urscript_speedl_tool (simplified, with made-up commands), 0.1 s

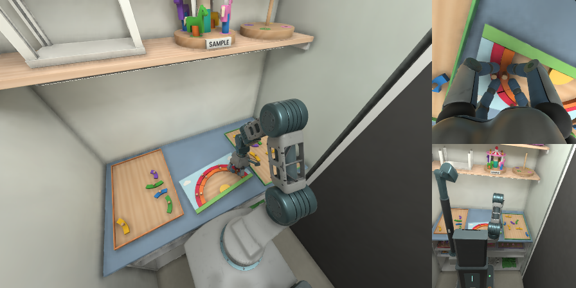R 132 746 485, -1 100 1, -97 0 -23, 33, tips 0 -26 157, 21 0 157, 0 26 157, -24 0 157. Base. Camera 785, 0 73 69, 100 0 0

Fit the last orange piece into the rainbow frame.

speedl(in_tool([-0.009, -0.022, -0.063, 0.00, 0.00, 0.09]), a=5)
rq_move(234)
set_thumb([0.000, 0.038, -0.019])
set_index([-0.058, 0.000, -0.027])
set_middle([0.000, -0.062, -0.030])
set_ring([0.062, 0.000, -0.030])
set_base([0.000, 0.000, 0.00])
